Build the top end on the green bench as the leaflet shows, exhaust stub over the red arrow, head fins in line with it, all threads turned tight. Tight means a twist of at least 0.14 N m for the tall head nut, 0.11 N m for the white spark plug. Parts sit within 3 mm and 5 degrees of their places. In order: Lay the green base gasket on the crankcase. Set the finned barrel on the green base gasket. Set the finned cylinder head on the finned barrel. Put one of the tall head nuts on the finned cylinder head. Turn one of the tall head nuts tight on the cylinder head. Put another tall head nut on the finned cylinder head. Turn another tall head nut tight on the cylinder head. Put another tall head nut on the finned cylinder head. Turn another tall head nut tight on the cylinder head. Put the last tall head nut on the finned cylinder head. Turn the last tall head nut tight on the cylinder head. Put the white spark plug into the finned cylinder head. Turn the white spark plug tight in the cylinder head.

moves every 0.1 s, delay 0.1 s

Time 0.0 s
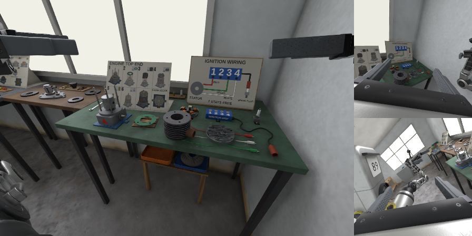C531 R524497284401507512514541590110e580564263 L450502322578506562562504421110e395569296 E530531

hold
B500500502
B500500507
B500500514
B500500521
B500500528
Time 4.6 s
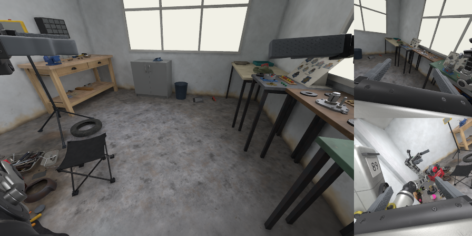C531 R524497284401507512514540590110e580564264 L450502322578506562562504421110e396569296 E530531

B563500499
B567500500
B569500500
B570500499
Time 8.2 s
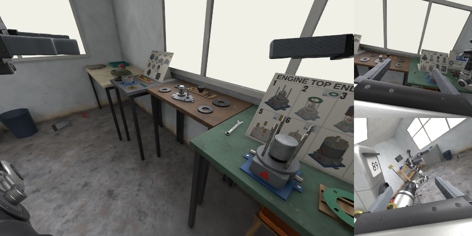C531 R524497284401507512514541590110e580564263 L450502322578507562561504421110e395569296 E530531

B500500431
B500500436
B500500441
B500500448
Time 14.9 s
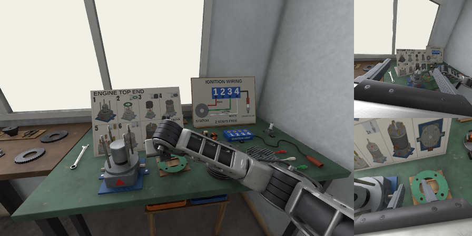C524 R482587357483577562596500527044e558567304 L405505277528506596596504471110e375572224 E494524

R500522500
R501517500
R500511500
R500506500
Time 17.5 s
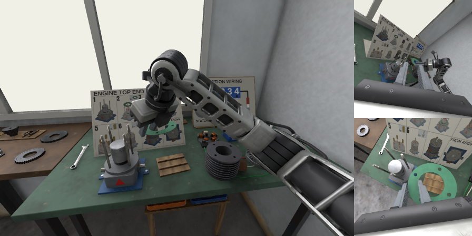C524 R474551340463586537568498573026e552547310 L413520304559516579571442460026e376572223 E494524

R484483489499481502500 L510519517489506486500
R483487491499481502500 L510519518489506486500
R483490493500481502500 L510520518490506486500
R482492494500481503500 L509521518490506487500
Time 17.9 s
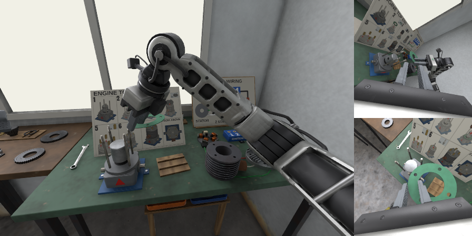C524 R467544336454586523545500589026e549541310 L417528311569515571553423465026e376573223 E494524

R481494495501481505500 L509521519489507487500
R481496496501481505500 L508521520488507487500
R480498498501481505500 L507522520489506487500
R479500500501482505500 L507523520489506487500
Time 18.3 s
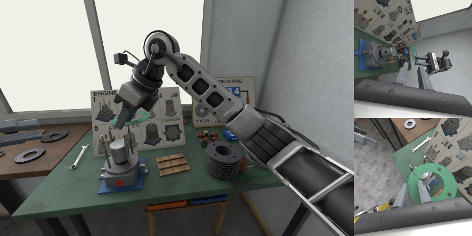C524 R459542334444582509518501598026e545540310 L421538320578512561533409475026e376573226 E494524

R480502501501483505500 L508525520489507487500
R481502501501484505500 L507525521488507487500
R485503501501487504500 L507525520489506488500
R489505501501491503500 L506525518490505489500
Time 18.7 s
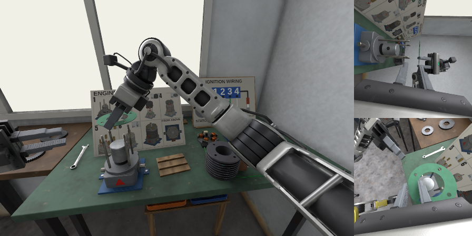C525 R451542334438578495493501600026e538540309 L424548329586506551513401489026e378575234 E494524

R494510501500495502500 L506522515492505491500
R498513501 L505517512494504494500
R500509500 L506509509496502496500
L507504506
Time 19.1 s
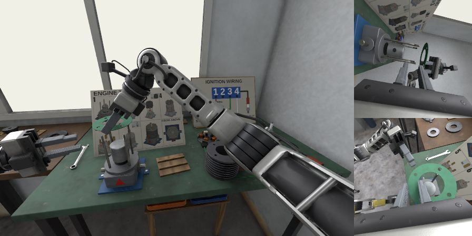C525 R448547335436577491487500599026e536542308 L427557335589500545501400499026e382580241 E494524

L506501503
hold
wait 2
R500501501
R500504501
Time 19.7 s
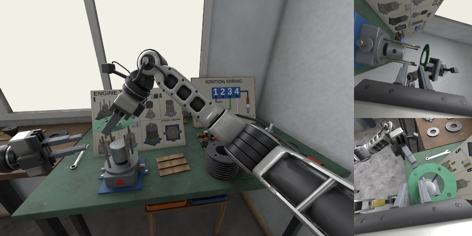C524 R448547335436577491487500599026e536543309 L429557336589500545500400500026e383581243 E494524

R501506501501500501500
R501506501
R501506501
R500505500
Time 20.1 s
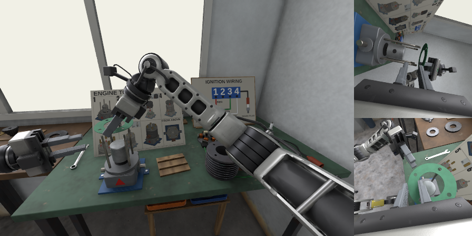C524 R449549335436576492487499599026e537545309 L429557336589500545500400500026e383581243 E494524

R500505500
R500506500
R500507500
R500506500
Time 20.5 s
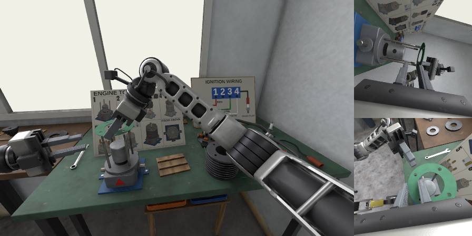C524 R449551335436576492487499599026e538546309 L429557336589500545500400500026e383581243 E494524

R500505500
R500505500
R500506500
R500506500
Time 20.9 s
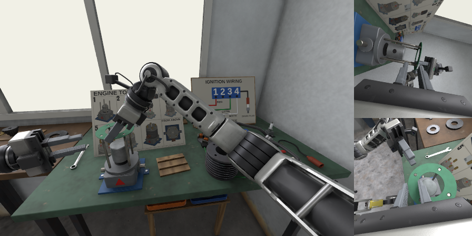C524 R449554335436576492487499599026e538548308 L429557336589500545500400500026e383581243 E494524

R500506500
R500506500
R500506500
R500506500
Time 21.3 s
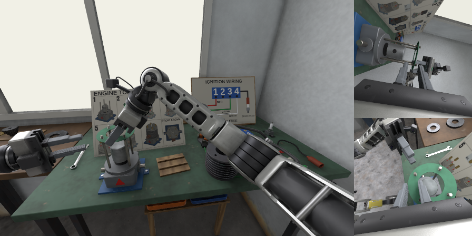C524 R449556335436576492487499599026e539550308 L429557336589500545500400500026e383581243 E494524

R500505500
R500503500
hold
hold
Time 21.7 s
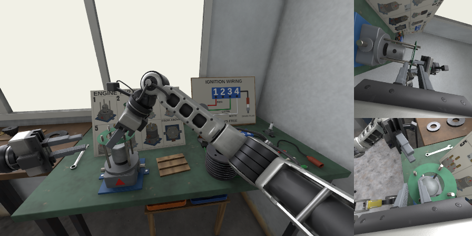C524 R449558335436576492487499599026e539551308 L429557336589500545500400500026e383581243 E494524

L506501504
L513501508
L518501510500501500500
L519501510
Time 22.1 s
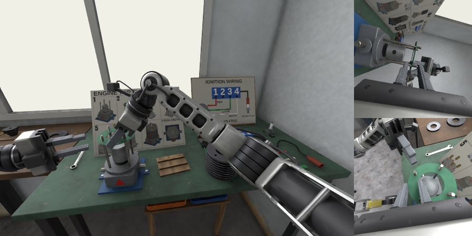C524 R449558335436576492487499599026e539551308 L431557337589500545500400500026e384581244 E494524

L516501508
L512500506
L507499503
L502500501
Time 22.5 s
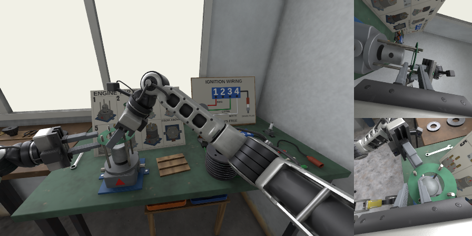C524 R449558335436576492487499599026e539551308 L438558341590500544500400500026e386582249 E494524

hold
L500501500500500500474
L500500500
hold
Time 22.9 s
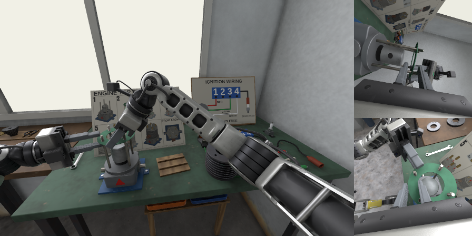C524 R449558335436576492487499599026e539551308 L439558341590500544500400500024e386582249 E494524

hold
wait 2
R500500500500500500518
hold
hold
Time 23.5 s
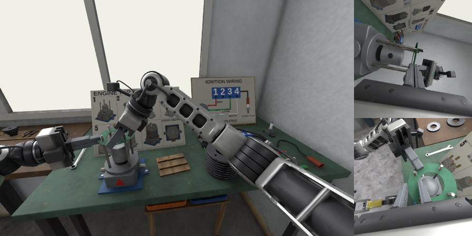C524 R449558335435576492487499599038e539551308 L439558341590500544500400500001e386582249 E494524

hold
R500496500
R500488500
R500480500e494488501 L500504500
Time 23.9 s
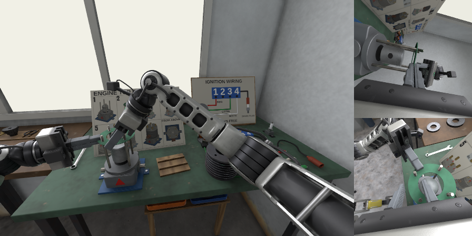C525 R449557335436576492487499599044e539550308 L439558341590500544500400500001e386582249 E494524

R500473500e491486500 L500512500
R500473500e494484500 L500519500
R500479500 L500523500
R500488500 L500525500
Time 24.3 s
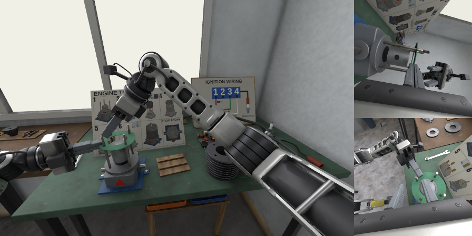C524 R449547335435576492487499599044e537545308 L439563341590500544500400500001e387584248 E494524

L500526500
R500499500 L500525500
L500523500
L500520500
